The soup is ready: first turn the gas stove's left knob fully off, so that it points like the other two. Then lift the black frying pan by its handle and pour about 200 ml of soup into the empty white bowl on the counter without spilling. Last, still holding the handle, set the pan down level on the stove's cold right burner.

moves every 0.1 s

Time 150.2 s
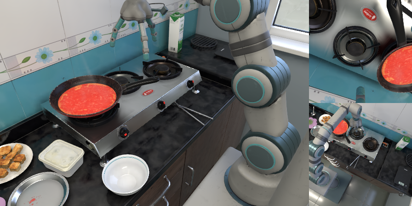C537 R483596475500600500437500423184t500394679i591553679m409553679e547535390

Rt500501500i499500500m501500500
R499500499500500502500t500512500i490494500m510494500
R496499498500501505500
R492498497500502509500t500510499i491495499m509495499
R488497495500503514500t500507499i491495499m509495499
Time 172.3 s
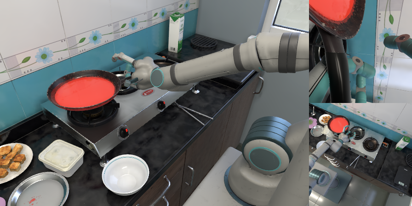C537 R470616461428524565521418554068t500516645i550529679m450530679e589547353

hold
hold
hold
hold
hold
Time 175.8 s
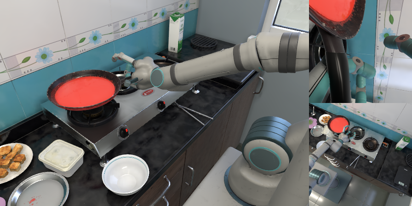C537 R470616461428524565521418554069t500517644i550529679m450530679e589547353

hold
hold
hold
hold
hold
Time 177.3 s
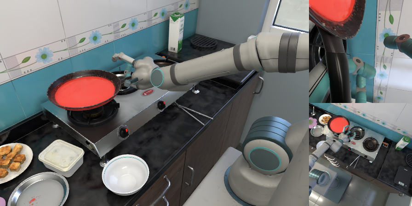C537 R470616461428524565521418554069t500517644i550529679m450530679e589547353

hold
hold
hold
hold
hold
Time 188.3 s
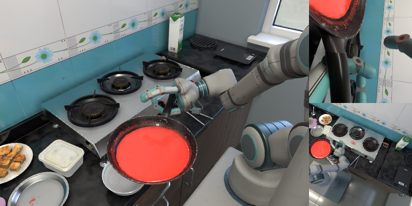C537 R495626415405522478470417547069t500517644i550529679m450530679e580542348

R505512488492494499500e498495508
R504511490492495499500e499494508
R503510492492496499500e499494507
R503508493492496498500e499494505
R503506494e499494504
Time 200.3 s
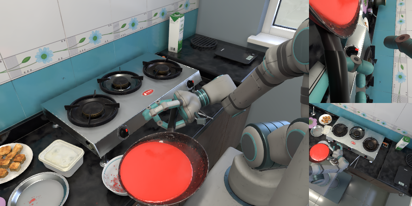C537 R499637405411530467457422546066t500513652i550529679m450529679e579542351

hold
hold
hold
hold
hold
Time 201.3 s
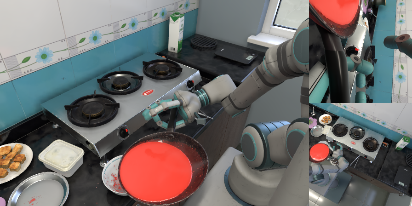C537 R499637405411530467457422546066t500513651i550529679m450529679e579542351

hold
hold
hold
hold
R501497501
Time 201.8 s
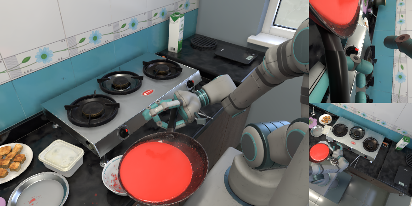C537 R499637405411530467457422546066t500512652i550529679m450529679e579542351

R501496503
R501495504
R502496503
R502497502
R501497501
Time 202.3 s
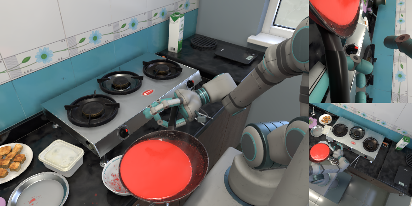C537 R499636407411530467457422546066t500513652i550529679m450529679e579541352

R500497500
hold
hold
hold
hold
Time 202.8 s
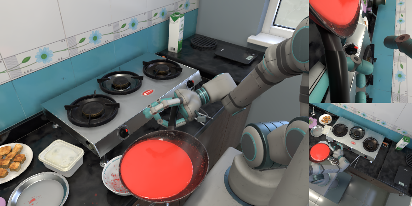C537 R499636407411530467457422546066t500514651i550529679m450529679e579541352

hold
hold
hold
hold
hold
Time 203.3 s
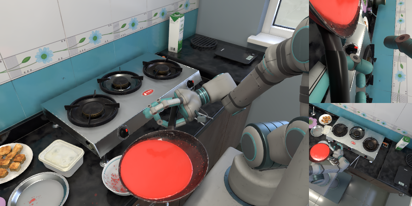C537 R499636407411530467457422546065t500512652i550529679m450529679e579541352

hold
hold
hold
hold
hold
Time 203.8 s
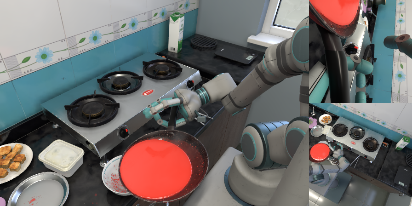C537 R499636407411530467457422546066t500513652i550529679m450529679e579541352

hold
hold
hold
hold
hold
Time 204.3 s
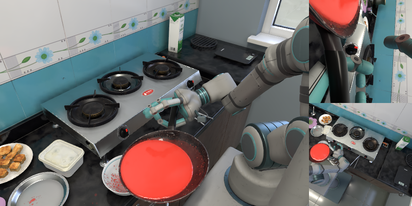C537 R499636407411530467457422546066t500514651i550529679m450529679e579541352

hold
hold
hold
hold
hold
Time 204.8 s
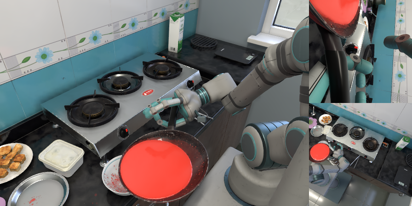C537 R499636407411530467457422546065t500512652i550529679m450529679e579541352

hold
hold
R501497501
R501496502
R501496502
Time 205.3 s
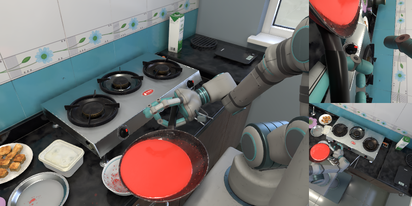C537 R499636407411530467457422546066t500513651i550529679m450529679e579541352

R501496502
hold
hold
R500498500
hold
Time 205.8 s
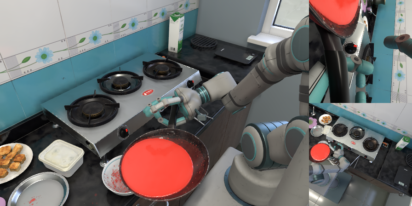C537 R499635408411530467457422546067t500514651i550529679m450529679e579541352

hold
hold
hold
hold
hold
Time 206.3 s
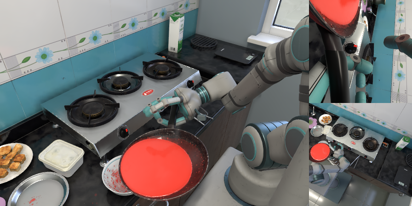C537 R499635408411530467457422546066t500512652i550529679m450529679e579541352

hold
hold
hold
hold
hold
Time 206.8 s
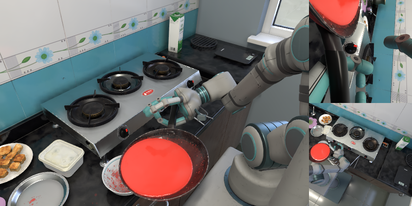C537 R499635408411530467457422546066t500513651i550529679m450529679e579541352

hold
hold
hold
hold
hold
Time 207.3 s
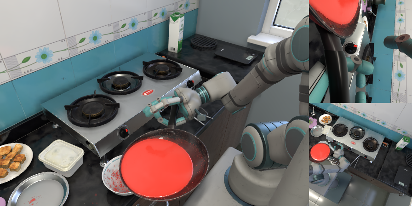C537 R499635408411530467457422546066t500513651i550529679m450529679e579541352

hold
hold
hold
hold
hold
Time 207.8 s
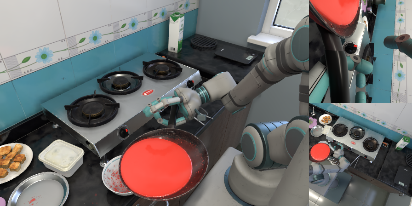C537 R499635408411530467457422546066t500513652i550529679m450529679e579541352

hold
hold
hold
hold
hold
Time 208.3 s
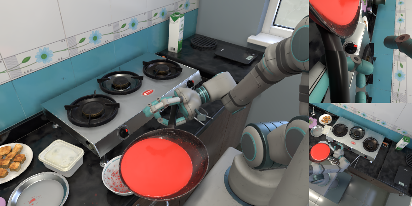C537 R499635408411530467457422546066t500514651i550529679m450529679e579541352

hold
hold
hold
R501497501
hold
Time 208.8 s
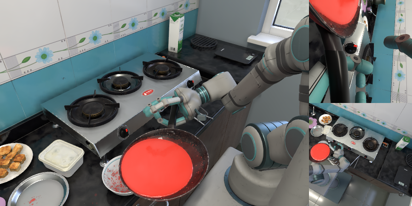C537 R499635408411530467457422546066t500513652i550529679m450529679e579541352

R500498501493501498500
R500498501
R500498501492500498500
hold
hold
